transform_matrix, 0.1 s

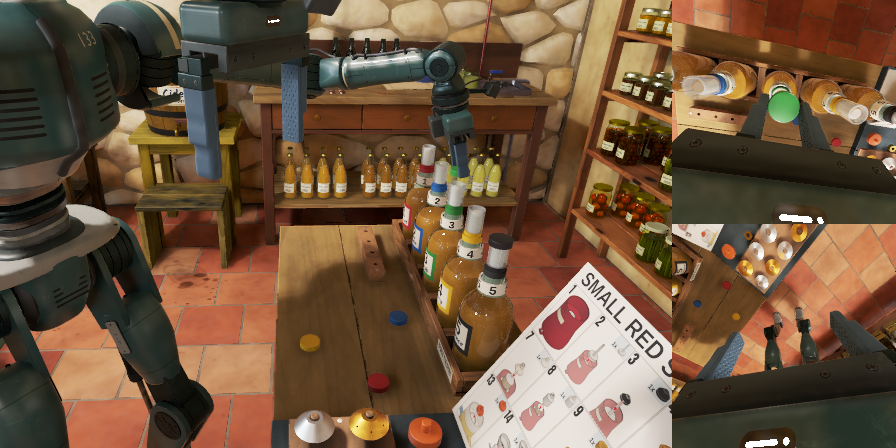R 526 -69 508, 0 0 -100, 0 -100 0, 110. L 549 534 306, 22 15 -96, 54 -84 -1, 37. Base. Camera 813 -419 655, -44 77 -45, 86 51 3
right matrix: 1.000 0.000 0.000 0.526 0.000 -1.000 0.000 -0.069 0.000 0.000 -1.000 0.508; gripper: 0.110
left matrix: 0.812 0.541 0.220 0.549 0.520 -0.841 0.150 0.534 0.267 -0.007 -0.964 0.306; gripper: 0.037
base: 0.000 0.000 0.000

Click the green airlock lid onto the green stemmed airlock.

left matrix: 0.812 0.541 0.220 0.549 0.520 -0.841 0.150 0.535 0.266 -0.007 -0.964 0.295; gripper: 0.028
